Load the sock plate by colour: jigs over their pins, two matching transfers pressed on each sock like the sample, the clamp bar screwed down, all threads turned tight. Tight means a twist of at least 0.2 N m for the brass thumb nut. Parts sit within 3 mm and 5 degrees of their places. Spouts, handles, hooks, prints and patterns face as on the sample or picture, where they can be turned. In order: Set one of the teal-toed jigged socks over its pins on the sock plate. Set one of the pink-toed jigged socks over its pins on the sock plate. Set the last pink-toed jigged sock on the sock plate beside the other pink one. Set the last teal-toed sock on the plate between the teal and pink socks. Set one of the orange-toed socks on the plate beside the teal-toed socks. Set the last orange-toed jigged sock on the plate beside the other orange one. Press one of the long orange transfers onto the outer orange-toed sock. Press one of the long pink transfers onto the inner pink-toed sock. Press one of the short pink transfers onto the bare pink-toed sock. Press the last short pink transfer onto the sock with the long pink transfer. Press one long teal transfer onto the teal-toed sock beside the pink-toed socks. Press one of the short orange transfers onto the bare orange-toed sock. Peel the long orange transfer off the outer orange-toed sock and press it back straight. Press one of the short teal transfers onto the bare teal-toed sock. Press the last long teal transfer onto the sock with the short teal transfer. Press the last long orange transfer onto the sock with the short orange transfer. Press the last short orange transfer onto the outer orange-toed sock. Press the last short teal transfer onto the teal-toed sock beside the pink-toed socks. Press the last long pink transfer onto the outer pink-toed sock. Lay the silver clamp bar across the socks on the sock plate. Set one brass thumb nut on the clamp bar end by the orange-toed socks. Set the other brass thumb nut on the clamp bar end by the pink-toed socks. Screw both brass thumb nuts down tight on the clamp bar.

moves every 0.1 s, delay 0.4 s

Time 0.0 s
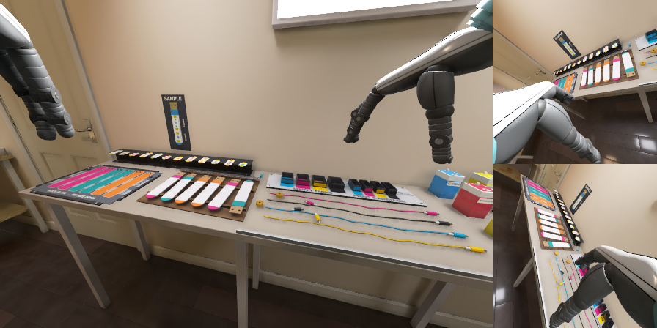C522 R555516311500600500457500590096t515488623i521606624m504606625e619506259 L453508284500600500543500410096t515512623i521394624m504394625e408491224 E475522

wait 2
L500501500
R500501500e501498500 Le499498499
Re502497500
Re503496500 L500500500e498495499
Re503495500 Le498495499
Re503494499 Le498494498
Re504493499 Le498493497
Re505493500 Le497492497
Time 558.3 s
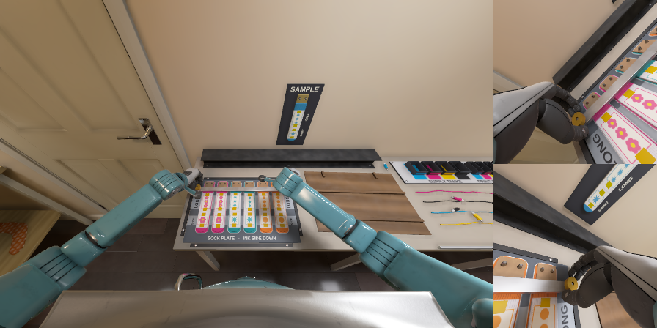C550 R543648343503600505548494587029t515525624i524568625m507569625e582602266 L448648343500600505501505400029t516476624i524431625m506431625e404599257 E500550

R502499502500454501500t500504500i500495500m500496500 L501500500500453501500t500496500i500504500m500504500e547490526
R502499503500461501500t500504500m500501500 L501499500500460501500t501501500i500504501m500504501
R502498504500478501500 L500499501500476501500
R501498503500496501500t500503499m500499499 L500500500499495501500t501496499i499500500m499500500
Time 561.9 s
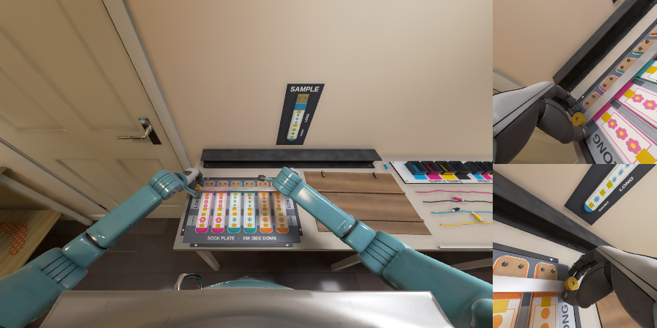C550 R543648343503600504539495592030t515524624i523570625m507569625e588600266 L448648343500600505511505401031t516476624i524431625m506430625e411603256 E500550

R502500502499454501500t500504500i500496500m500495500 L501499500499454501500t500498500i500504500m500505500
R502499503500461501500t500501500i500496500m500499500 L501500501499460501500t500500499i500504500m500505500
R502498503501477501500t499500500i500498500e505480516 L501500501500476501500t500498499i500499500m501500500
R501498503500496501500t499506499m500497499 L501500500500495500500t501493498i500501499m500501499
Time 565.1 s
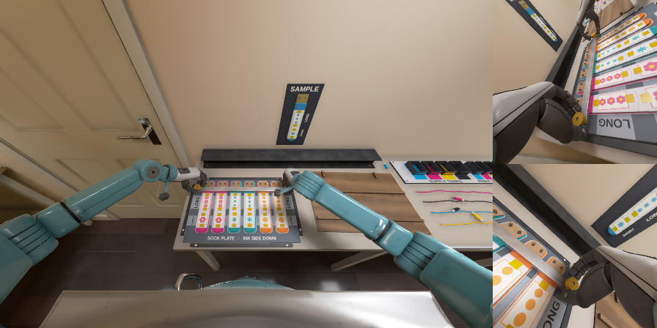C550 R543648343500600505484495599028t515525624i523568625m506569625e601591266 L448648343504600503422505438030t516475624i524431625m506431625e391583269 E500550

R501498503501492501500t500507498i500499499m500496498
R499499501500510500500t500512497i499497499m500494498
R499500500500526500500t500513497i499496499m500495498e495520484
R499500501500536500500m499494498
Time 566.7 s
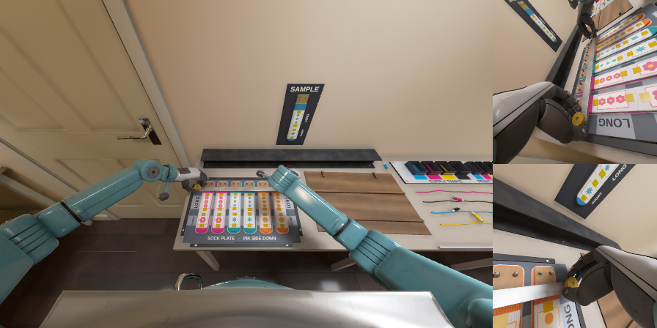C550 R543648343503600503582496558018t516530624i524562624m506564626e565602271 L448648343504600503421505439030t516475624i524431625m506430626e391583269 E500550

Rt500497500i500502500m500501499
Rt500496500i500503500m500503499
Ri500503500
Rm500501500
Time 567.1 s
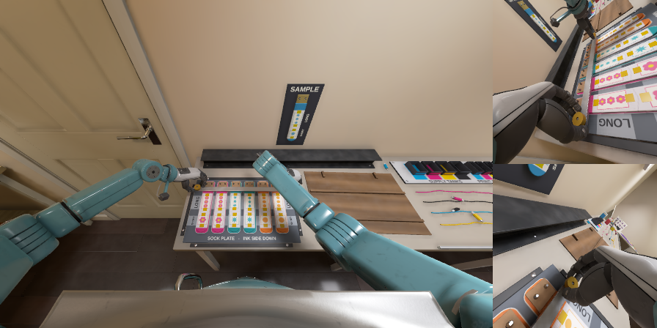C550 R543648343505600501599495515021t516528624i524563625m506567626e555598276 L448648343504600503421505439030t516475624i524431625m506430626e392583268 E500550

R500500500500498500500t501501500i500499500m500499500 L500500500500498500500t500498500m500502500
R500500500500495500500t500501500i500499500m500499500 L500500500500494500500t500494499i500502500m500503499
R500500500500485500500i500500501 L500500499500484500500t500499500i500501500m500501500e500509488
R500500500500470500500 L500500499500471500500t499501500e505520479
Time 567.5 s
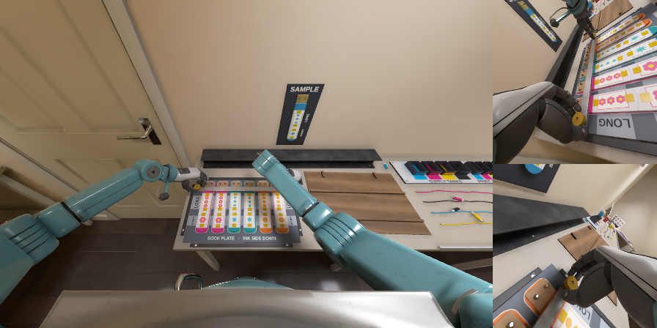C550 R543648343505600501599495514028t515525624i524567625m506569625e554598277 L448648343504600503421505439030t516475624i524431625m506430626e392583269 E500550

R500501499500459500500i500501500 L502500499500460500500
R501501499500452500500e552506482 L502500500500452501500
R501500499500448500500i500501500 L500499501501447501500t500501500
R501500499500446500500 L499499501501445500500
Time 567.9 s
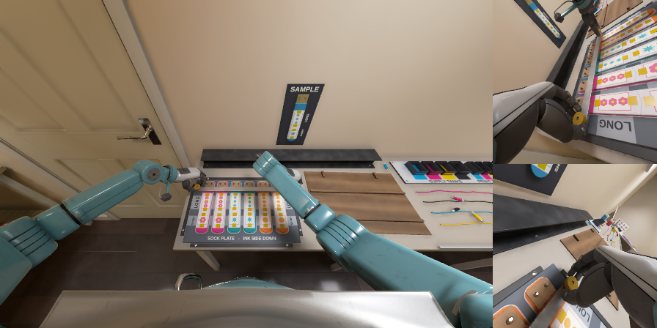C550 R543648343505600502597495524027t516525624i524567625m506568625e557600275 L448648343504600503428505431025t516472624i524432625m506432625e391584266 E500550

R500500499499445500500e558483491 L500500500501444500500
R500500500499445501500 L501500500500443501500
R501500501499445501500 L501500500499444501500e560512517
R501500501500447501500 L502500500499447501500
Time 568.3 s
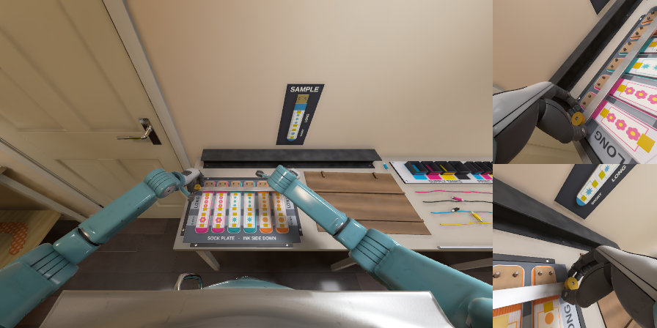C550 R543648343503600505553494585027t516525624i524568625m506568625e583601266 L448648343500600505495505400028t515474624i524432625m506432626e406601256 E500550

R501499502500450501500t499502500i500497500m500498500 L501500501500450501500t500498500i500502500m500503500e551494528
R501499502500456502500t499504500i500495500m500495500 L502500500500455501500t500496500i500504500m500505500
R502498503500463502500i500494500 L501499501499462501500t500496500i500504500m500506500
R502498503500477501500t500501500i500494500m500495500 L501500500499477501500t501501500i500504500m500506500
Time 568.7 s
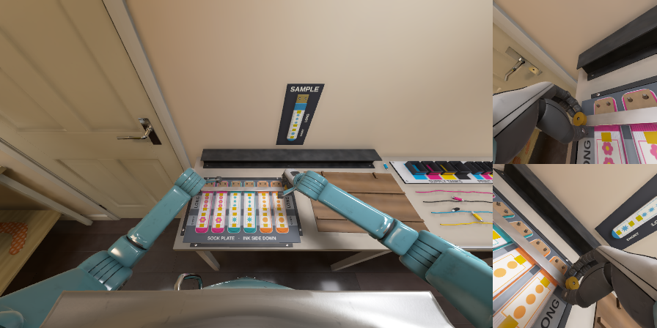C550 R543649342500600504476496597028t516525624i524568625m506568625e603590267 L447648343497600504569505427028t515475624i524432625m506432626e430607261 E500550

Rt500503499i499498499m500499499 L501500500500491501500i500504500
R500499502t501512497i499496498m500496498 Li500504500m500501499
Rt502520494i498493497m500493496 L501500500t500495499i500501499m500503498
Rt502522493i499492497m500491496 Lt501487497i499504498m500507497
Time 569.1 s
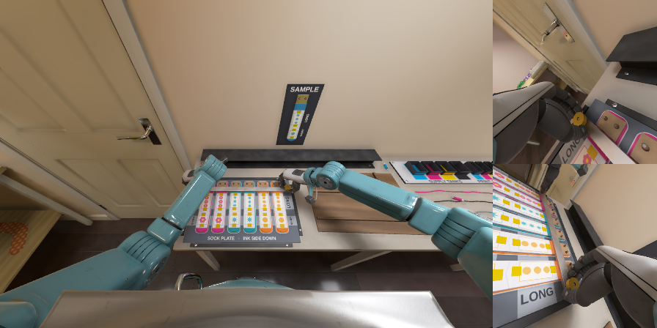C550 R543649342497600504428495570022t515527624i524564626m506565626e607580273 L447648343495600502597505475023t514474624i524435625m506436626e443603269 E500550

R499499502500503500500t502522493i499491497m500491496 L501500500500503499500t501485497i499505498m500508497
R499498502500508500500m500491497 L501500500500508499500t501485496i499507498m500509496
R499498502500515501500 L501500500499516500500
R499498501500523501500 L500500501500523500500
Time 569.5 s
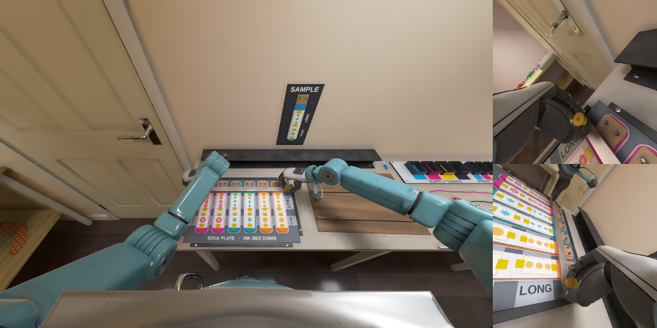C550 R543649343496600503423495564019t515529624i524561625m506564625e608578275 L448648343494600501598506483022t515475624i524438625m506437626e445602271 E500550

R499498501501528500500 L500499500500527500500
R499499502501530500500 L500499500500528500500t499485496i498508498m499510496e469506486
R499498502501528500500 L500500500500527500500t498482495m499511496
R500498502501525500500 L500500500500524500500t498480494i498510497
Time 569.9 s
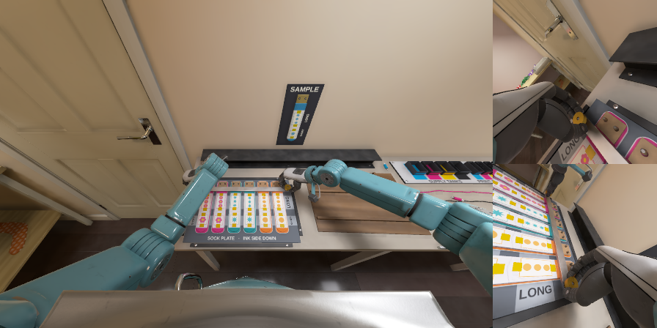C550 R543649343497600503434495575018t515529624i524561624m506563625e607581272 L448648343495600501594505467019t517471624i524437625m507438625e440605267 E500550

R500498502501523500500 L500500500500522500500
R500498502501522500500 L500500500500521499500t497480493
R500498502501521500500e486511499 L501500501500521499500t496480493
R500498502500521500500 L502500501500520500500
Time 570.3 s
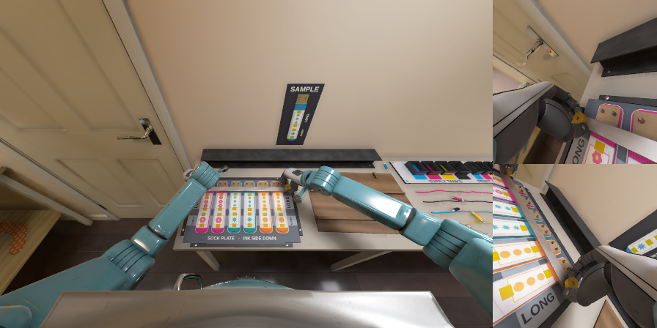C550 R543648343498600504463495593018t514529624i524561624m506564625e604588268 L448648343496600503577505437018t518471624i523437625m506439625e431606263 E500550

R500498502500521500500t507521493i498493498m499490496 L502500501500520500500
R500498501500521500500 L502500501500521499500
R501498501501518500500 L502499501500518499500
R501499501501513500500 L503499501500513499500i499512496m500507497
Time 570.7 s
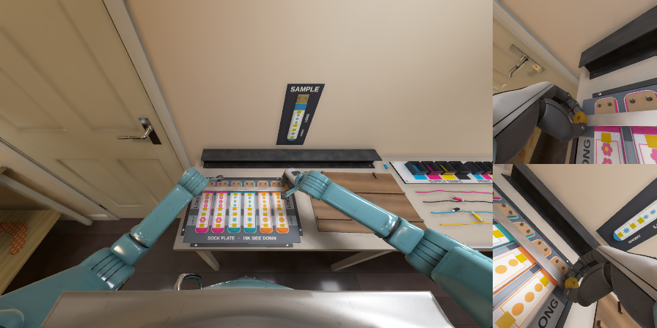C550 R543648343500600505498495600017t512530624i524560624m506564625e597595266 L447648343497600504551505414017t516470624i523437625m506441625e420606258 E500550

R501499501500509500500 L503500501500509499500
R502499501500508499500 L503500501500508499500
R502499500500507499500m500489495 L503499500500507500500
R502499500500507499500 L503499500500507500500
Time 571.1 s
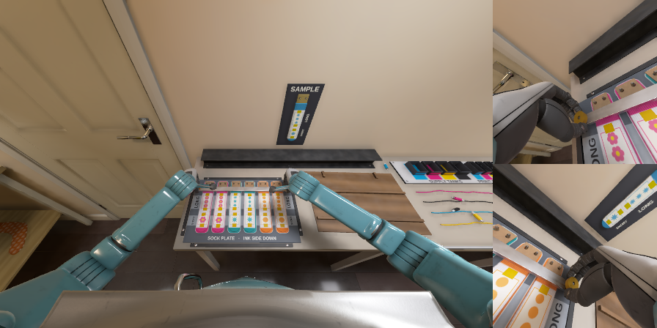C550 R543648343501600505522495597018t512530624i524561625m506564625e592598266 L447648343498600505529505405016t516470624i523436625m506442625e413604257 E500550

R503499500500507500500 L503500501500507499500t497482494i499513496m500506497
R503499500500507500500 L503499501500507499500
R503499500500507500500 L503499500500507500500
R503499500500507499500 L503499500500507500500e491494502
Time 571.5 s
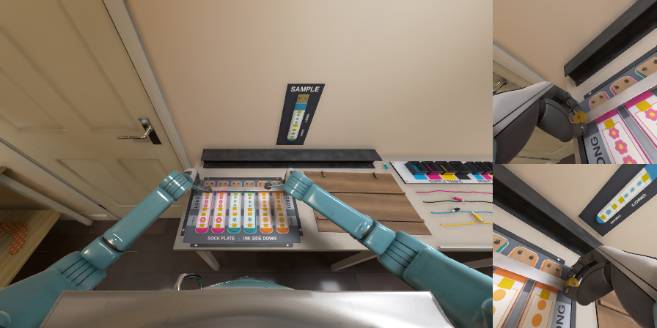C550 R543648343502600505534495594015t517532623i524560625m506565625e587600266 L447648342498600505517505402016t517470624i524436625m505442625e409602256 E500550

R503499500500508499500 L503499500500508499500
R503499500500508500500 L503499501500508499500t496482494
R503499500500510500500 L503499501500510500500
R503500500500515499500t503518494m499487494 L503499500500514500500
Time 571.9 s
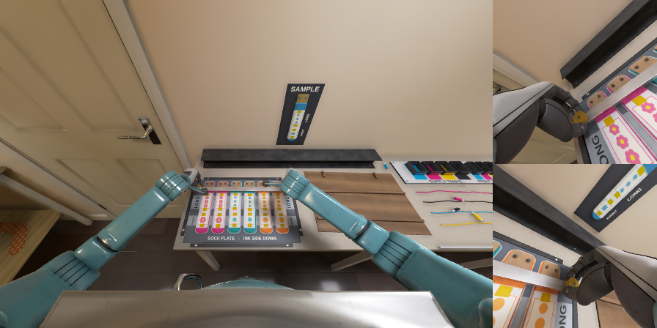C550 R543648343501600505542495591015t516532623i524560625m506565625e585600266 L447648343499600505509505401016t517470624i525436626m505442624e407601256 E500550

R502500500500516499500e485501507 L502499500500516499500
R503499499500513500500 L502500500500513499500t494482494
R503499499499509500500 L503499500500509500500
R503500499499508499500 L504499500500508500500m501504498
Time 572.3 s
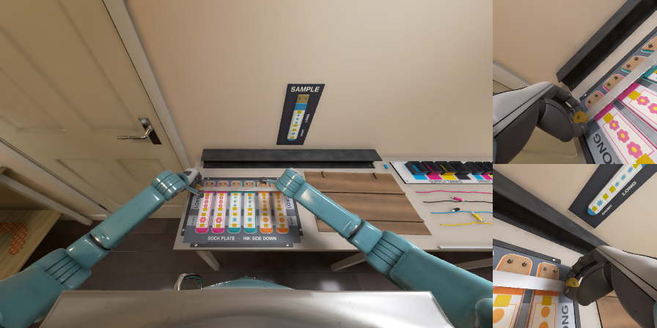C550 R543648343502600505554495584016t515531623i524559625m507565625e579602267 L447648343499600505494505400016t517470624i525436625m505442624e402598257 E500550

R503500499500508499500t506519494i499496499 L504499500500508499500t502482494i497516495m501505498
R503499499500508500500 L504499500500507499500
R503500499500507500500 L504499500500507499500
R503500499500507499500t508520494m499486494 L505499500500507499500t504481494m500503499
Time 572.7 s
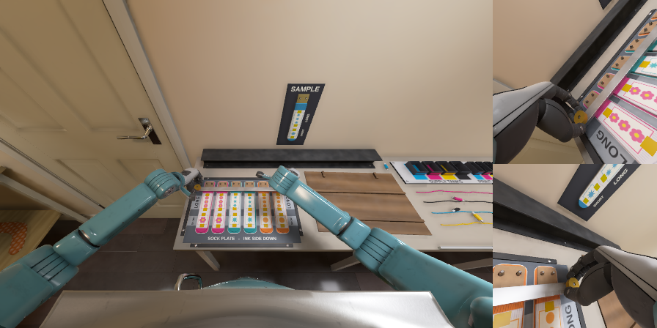C550 R543648343503600504567495574016t513531624i524559624m507566625e576602269 L447648343500600505479505402013t511468623i525436625m505444624e399595258 E500550

R503500499499508499500 L505499499500507499500
R503500499499508500500t509520493 L505499499500507499500t504482495m500501500
R503500499500508500500 L505499499500507500500t503483495i497514496m501500500
R503500498500507500500t502518494i499495499m499483493 L505499499500507500500t503484495i497512496m501499500
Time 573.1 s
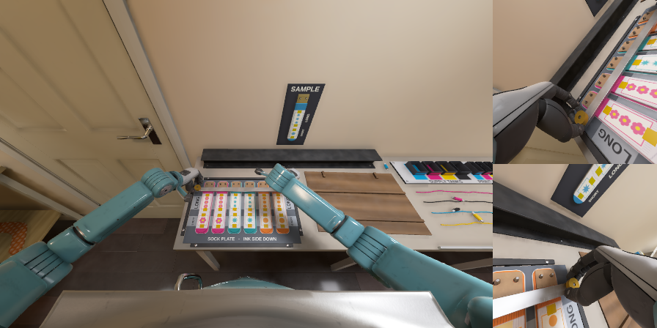C550 R543648343503600504574495567016t512531624i524558624m507566626e573602270 L447648343501600505469505405012t511468623i525437626m506446623e396593259 E500550

R503500497499507499500t499516495m498482493 L505499499500506499500t503485495
R503500497499507499500 Lt502487496i498511496m500498501
R503501497499508499500 Li498512496m500497501
R503501496499508500500t498515494i500499499m500485493 Lt501485496i497515495
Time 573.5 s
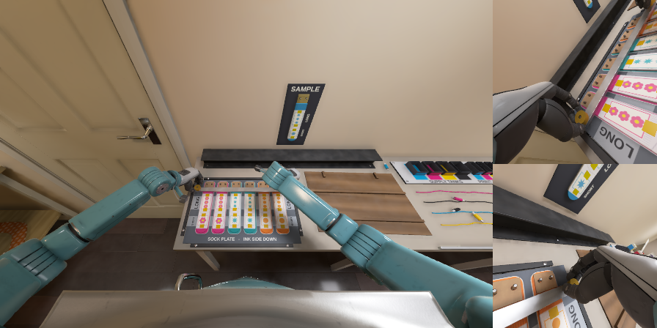C550 R543648343504600504581495558010t520535623i523557624m507565626e569602271 L447648343501600505459505409012t513469624i525436626m506447624e394591260 E500550

R503501496499508500500t498515495m500486494 Lm501498501
R502501496499507500500t498514495i500501500 Lt502484495i498516495m501499501
R502501496499507499500m499483492 Lt502483495
R503501496499507499500m499482491 Li498515495
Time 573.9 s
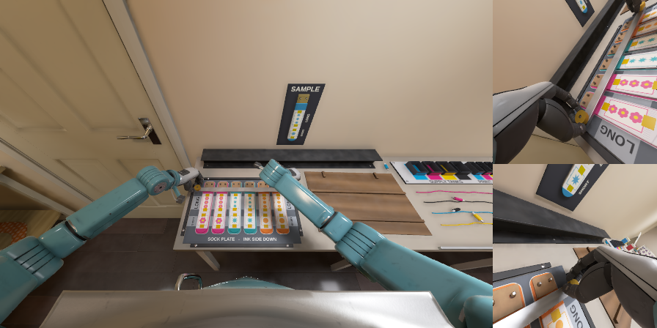C550 R543648344504600504586494552010t519535624i523555624m505565626e566601272 L447648343502600505456506410013t514469624i524436626m506446624e394590260 E500550

R503501496499508500500t498515494 Lt502484495i498512496m500497501
R502501496499508500500 Lt502486496
R502501496499507500500 Li498511496m500496501
R502501496499507500500t499518494i500499500m498481492 Lt502487496i498513496
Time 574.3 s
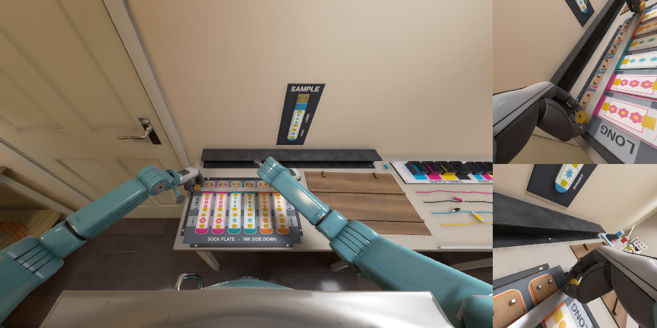C550 R543648344505600503590494543012t518534624i523556624m507566626e563601273 L447648343502600505456506410013t514469624i524437626m506447624e394590260 E500550

R502501496499506500500 Li497514495
Lt503485496i497515495m501498501
Rm499481491 Lt503484495
L505500499t503482494i498516494m501499500
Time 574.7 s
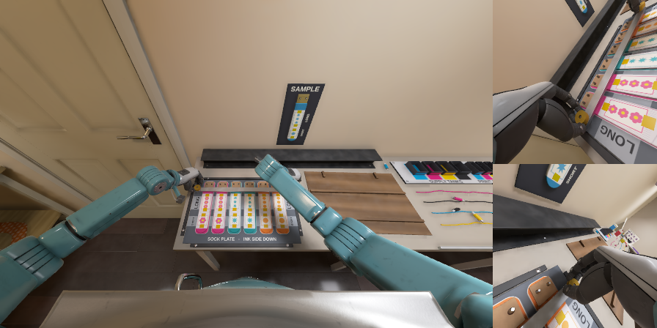C550 R543648344505600503594494534012t517533624i523556624m507566626e560600274 L447648343502600505456506410013t514469624i524436626m506446624e394590260 E500550

Rt498517494
Rt498514496i500500499m501485494 Lt503486496i499513496
Rt499505499i500500499m501494498 L505499499t501495499i499505499m500500501
R502500496t501500500i500501500m500501500 L506499498499501500500t500501500i499499500m500499500
Rt500499500i500501501m499501500 L506498498t500501500i499499500m500498500
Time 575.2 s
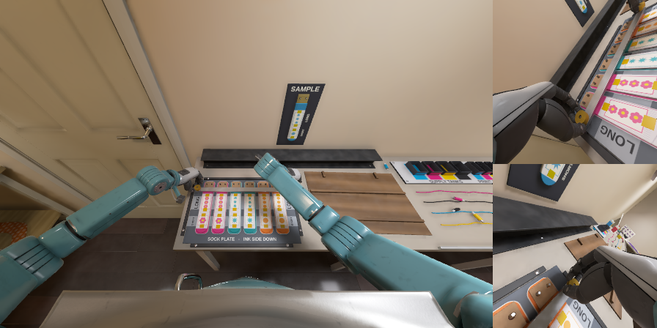C550 R543648344505600503596495529012t517533624i524556624m505565626e559600275 L447648343502600505456506410013t514469624i523436626m506446624e394590260 E500550

R502500497t500499500i500502501m499501500 Lt500502500i500498500m500497500
R502500497t500498499i500502500m499502499 L505498499t500502500i500498500m500496501
Rt500495500i500507500m500505500 L505498499t500505500i500495500m500492501
Rt499493500i500512500m501505499 Lt501505500i500494499m501483501
R501501498499500500500t498494500i500513500m501502499 Lt501503500i500497499m501483500
